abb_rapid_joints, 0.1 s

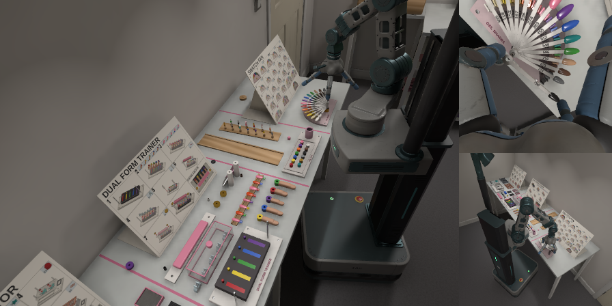R joints 125 -75 7 134 0 39 52, 142 -346 886, 0 0 -100, -20 -98 0, 132, tips 0 -75 157, 122 0 140, 0 76 157, -122 0 140. Torso joints 582. Base. Camera 405 1003 1721, 15 -72 -68, -99 -11 -10
MoveAbsJ [125.2,-75.3,7.4,134.0,-0.1,38.7,51.5], vmax, fine, tool0;
g_MoveTo 131.5;
Set_thumb [0.0,-74.6,157.1];
Set_index [121.9,0.0,140.1];
Set_middle [0.0,75.9,157.1];
Set_ring [-122.1,0.0,139.9];
Set_torso [581.7];
Set_base [0.0,0.0,0.0];

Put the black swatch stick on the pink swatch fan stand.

MoveAbsJ [125.1,-75.1,8.5,134.5,-0.1,37.0,51.5], vmax, fine, tool0;
g_MoveTo 128.1;
Set_thumb [0.0,-73.9,157.3];
Set_index [121.9,0.0,140.3];
Set_middle [0.0,74.7,157.5];
Set_ring [-122.6,0.0,139.6];
